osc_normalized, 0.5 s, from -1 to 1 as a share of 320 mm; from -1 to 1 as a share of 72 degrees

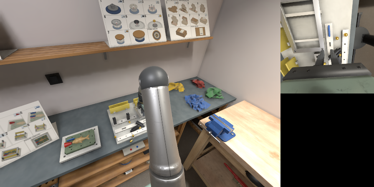R 547 -156 960, 0 0 -100, -100 0 0, 20. Base. Camera 12 114 1604, 73 -33 -60, -41 -91 0

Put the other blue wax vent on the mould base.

[-0.040, -0.208, -0.086, 0.000, 0.000, 0.000, 0.64, 0.000, 0.000, 0.000]
